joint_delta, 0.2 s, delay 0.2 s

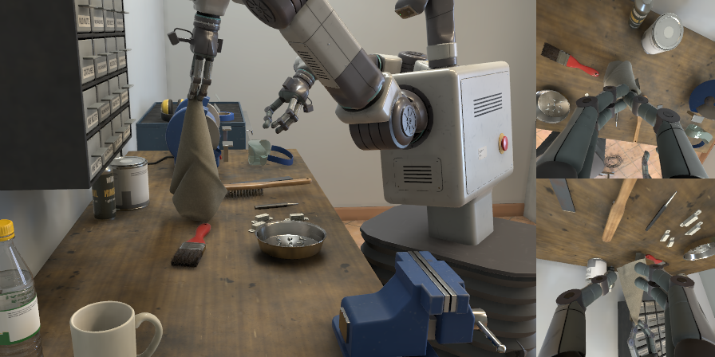R joints 110 39 -93 104 -67 49 71, 498 68 201, 12 69 -71, -98 17 0, 24, tips 0 -21 145, 12 20 147, -12 20 147. L joints -1 135 23 98 -54 82 -8, 513 333 308, 19 8 -98, 85 -50 13, 0, tips 0 7 146, 12 -4 148, -12 -5 147. Torso joints 220. Camera -420 1184 453, 62 -74 -27, -77 -64 1

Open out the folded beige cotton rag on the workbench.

R500500500500500500500501t500500500i500500500m500500500 L500500500500500500500501t500488494i500511495m500509496
